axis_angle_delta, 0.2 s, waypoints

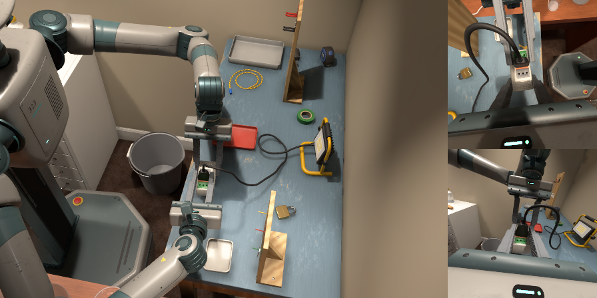R 565 -93 152, 1 98 -21, 100 0 2, 35. L 571 -41 112, 0 -34 -94, -100 0 0, 50. Camera 666 -738 1131, -4 61 -79, 100 9 1

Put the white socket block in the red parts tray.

right position: 0.0 0.1 0.3; rotation: -1.00 0.09 -0.05 0.5; gripper: 0.0
left position: 0.0 0.0 0.3; rotation: -0.99 0.03 -0.14 0.8; gripper: 4.0
